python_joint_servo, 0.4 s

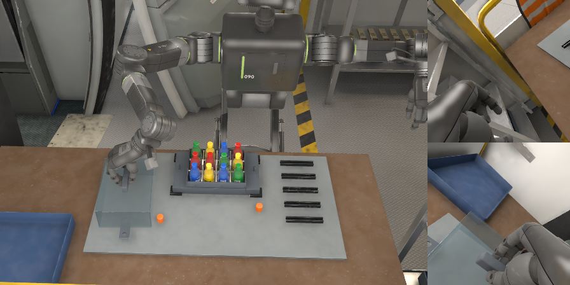R joints 122 39 -112 70 -109 104 -75, 601 -407 141, 0 -5 -100, 12 -99 5, 12, tips 16 31 126, 21 58 126, 3 58 126, -10 40 66, -21 39 59. L joints 139 91 -94 115 89 -88 24, 403 431 211, 6 0 -100, -100 1 -6, 20, tips 15 -22 124, 15 -72 126, 7 -43 74, -10 -40 66, -21 -39 59. Torso joints 203. Base. Camera 1336 -132 1087, -69 -2 -73, -3 100 0
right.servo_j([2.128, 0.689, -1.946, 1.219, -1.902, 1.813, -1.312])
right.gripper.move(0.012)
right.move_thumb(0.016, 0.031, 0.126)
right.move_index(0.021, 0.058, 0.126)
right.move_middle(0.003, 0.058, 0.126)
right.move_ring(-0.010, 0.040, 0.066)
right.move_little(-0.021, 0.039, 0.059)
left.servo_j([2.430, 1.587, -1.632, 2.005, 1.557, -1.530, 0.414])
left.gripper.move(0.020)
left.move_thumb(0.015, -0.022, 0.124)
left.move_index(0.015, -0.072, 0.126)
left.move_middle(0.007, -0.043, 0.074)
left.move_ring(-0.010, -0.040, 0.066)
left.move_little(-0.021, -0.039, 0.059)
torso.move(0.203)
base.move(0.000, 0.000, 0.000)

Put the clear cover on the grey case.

right.servo_j([2.254, 0.757, -1.892, 1.440, -1.893, 1.798, -1.480])
right.gripper.move(0.000)
right.move_thumb(0.016, 0.042, 0.124)
right.move_index(0.021, 0.052, 0.124)
right.move_middle(0.004, 0.052, 0.123)
right.move_little(-0.021, 0.039, 0.060)
left.servo_j([2.429, 1.587, -1.633, 2.004, 1.556, -1.528, 0.414])
left.move_index(0.016, -0.072, 0.125)
left.move_middle(0.007, -0.044, 0.074)
left.move_ring(-0.010, -0.040, 0.065)
left.move_little(-0.022, -0.039, 0.059)
